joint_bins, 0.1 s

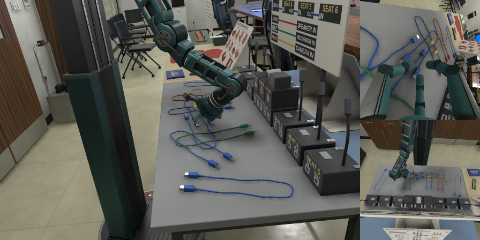R joints 17 20 43 -1 -110 -87, 300 29 64, -34 76 -55, 70 60 39, 30, tips 0 -23 152, 20 12 153, -20 12 152. Torso joints 827. Base. Camera 483 -946 508, -25 87 -43, 97 23 -10

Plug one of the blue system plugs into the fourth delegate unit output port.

122 125 128 131 130 131 53 128 128 128 128 128 128 128 128 128 128 128 128 128
